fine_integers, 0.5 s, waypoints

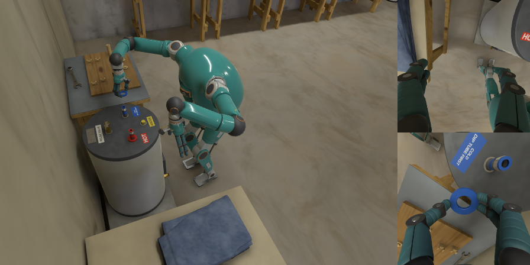R 488 -206 905, 0 1 -100, 84 54 1, 46, tips 0 -32 145, 12 31 146, -12 31 146. L 423 428 1027, -1 -1 -100, 1 -100 1, 126, tips 0 75 145, 12 -74 147, -12 -74 147. Base. Camera 780 1202 2001, -36 -58 -73, -87 50 3
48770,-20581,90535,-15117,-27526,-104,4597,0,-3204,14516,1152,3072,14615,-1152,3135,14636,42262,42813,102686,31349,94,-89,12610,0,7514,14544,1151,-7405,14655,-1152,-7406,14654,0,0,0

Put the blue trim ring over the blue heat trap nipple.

52162,-10921,89965,-11699,-29243,-137,3120,0,-1959,14224,1151,2018,14415,-1151,2154,14460,42247,42805,102651,31331,94,-84,12610,0,7514,14544,1151,-7405,14654,-1151,-7406,14654,0,4,0
